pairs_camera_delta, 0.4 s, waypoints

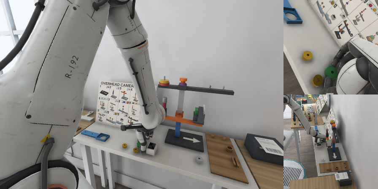R -6 282 691, 0 95 32, -18 -31 93, 17, tips 24 39 154, 25 94 155, 9 62 102, -14 57 91, -30 56 82. Camera 481, 1 -95 -31

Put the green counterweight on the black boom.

position x=+0 y=-19 z=-8 rotation rx=-0.1 ry=+0.5 rz=+0.1 grip=-16 thumb thumb_x=+2 thumb_y=+15 thumb_z=-4 index index_x=+2 index_y=-14 index_z=-4 middle middle_x=+0 middle_y=-1 middle_z=-6 ring ring_x=+0 ring_y=+0 ring_z=-6 little little_x=+1 little_y=+2 little_z=-5
